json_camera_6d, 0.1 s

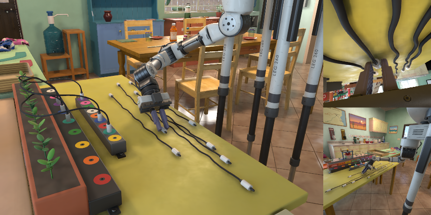R 4 66 931, 31 86 -40, 91 -15 38, 16. Base. Camera 434, 1 -92 -38
{"arm": {"position": [0.004, 0.066, 0.931], "rotation": [-0.272, 0.483, 0.832, 0.911, -0.150, 0.384], "gripper": 0.016}, "base": [0.000, 0.000, 0.000]}

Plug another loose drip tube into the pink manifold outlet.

{"arm": {"position": [0.004, 0.066, 0.931], "rotation": [-0.272, 0.483, 0.832, 0.911, -0.149, 0.384], "gripper": 0.000}, "base": [0.000, 0.000, 0.000]}
